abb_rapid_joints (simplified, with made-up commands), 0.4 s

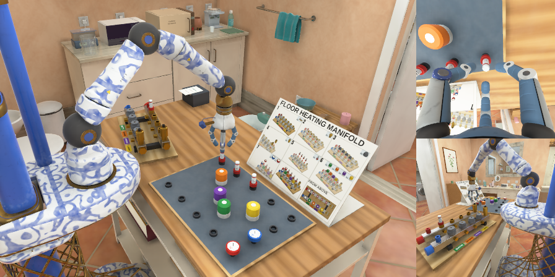R joints -5 38 -17 95 15 49 -71, 554 -57 101, 0 1 -100, 60 80 1, 41, tips 0 -29 147, 25 15 147, -25 14 146. Torso joints 592. Base. Camera -97 -944 801, 47 71 -52, 84 -54 1
MoveAbsJ [-5.1,37.8,-16.7,95.1,14.6,49.1,-71.4], v10, fine, tool0;
g_MoveTo 41.3;
Set_thumb [0.0,-28.6,146.8];
Set_index [24.7,14.6,146.6];
Set_middle [-24.9,14.3,146.4];
Set_torso [592.1];
Set_base [0.0,0.0,0.0];

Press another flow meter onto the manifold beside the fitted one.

MoveAbsJ [-4.7,39.6,-16.0,95.8,15.1,46.5,-71.7], v50, fine, tool0;
g_MoveTo 41.5;
Set_thumb [0.0,-28.4,146.3];
Set_index [25.2,14.9,146.3];
Set_middle [-24.6,14.4,146.3];
Set_base [0.0,0.2,0.0];
